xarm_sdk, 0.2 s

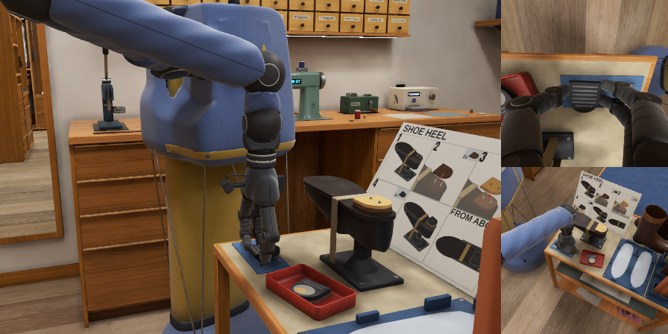R 591 -308 37, -3 1 -100, -95 32 3, 51, tips 0 -37 176, 15 37 177, -15 37 178. Camera 1324 -863 416, -79 57 -22, 59 81 0
arm.set_servo_cartesian([591.3, -307.9, 37.5, 178.4, -0.2, -108.4])
arm.set_gripper_position(285)
arm.move_thumb(0.0, -36.6, 175.8)
arm.move_index(15.2, 36.9, 177.4)
arm.move_middle(-15.2, 36.8, 177.6)

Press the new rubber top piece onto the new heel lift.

arm.set_servo_cartesian([600.5, -300.8, 76.6, 178.3, -0.2, -117.0])
arm.set_gripper_position(201)
arm.move_thumb(0.0, -19.8, 171.1)
arm.move_index(15.2, 23.7, 174.6)
arm.move_middle(-15.2, 22.4, 174.7)
